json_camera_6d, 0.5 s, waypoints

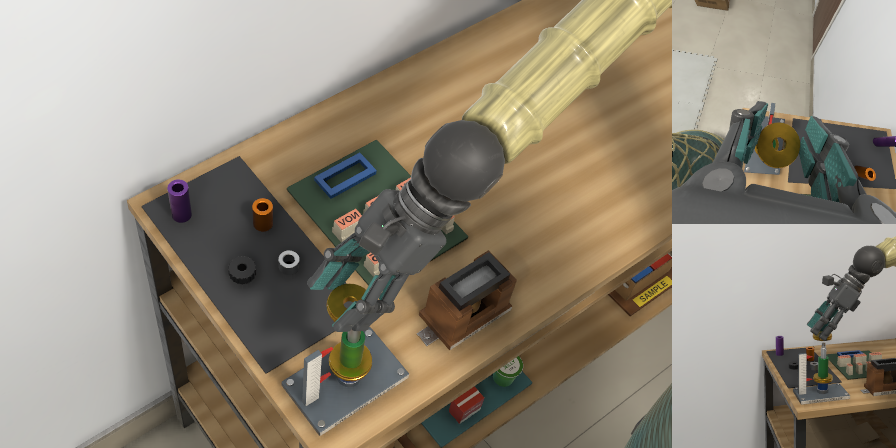R 9 88 1159, -56 68 48, -47 -73 49, 53. Camera 1197, 4 -58 -82
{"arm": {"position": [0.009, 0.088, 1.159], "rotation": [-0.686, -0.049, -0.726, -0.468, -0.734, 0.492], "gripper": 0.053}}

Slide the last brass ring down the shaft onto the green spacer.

{"arm": {"position": [0.016, 0.097, 1.155], "rotation": [-0.686, -0.049, -0.726, -0.473, -0.728, 0.496], "gripper": 0.043}}
